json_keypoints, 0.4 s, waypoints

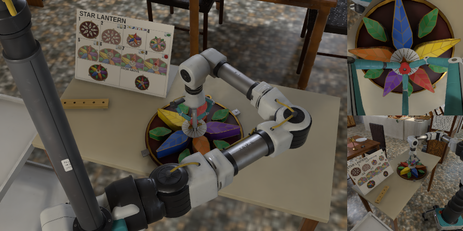R 436 -424 68, 0 0 -100, 94 -33 0, 25, tips 0 -19 167, 16 9 167, -16 10 167. Base. Camera -441 -74 1304, 60 -19 -78, -34 -94 -4
{"arm": {"points": [436.1, -423.6, 188.3, 414.9, -416.6, 68.3, 457.2, -431.6, 68.3], "thumb": [0.0, -19.4, 167.0], "index": [16.4, 9.3, 167.1], "middle": [-15.6, 9.7, 166.8]}, "base": [0.0, 0.0, 0.000]}

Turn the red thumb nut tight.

{"arm": {"points": [436.6, -423.3, 188.1, 434.6, -408.8, 68.1, 437.5, -438.1, 68.1], "thumb": [0.0, -14.3, 164.9], "index": [11.2, 6.5, 164.1], "middle": [-11.6, 5.7, 165.1]}, "base": [0.0, 0.2, 0.000]}
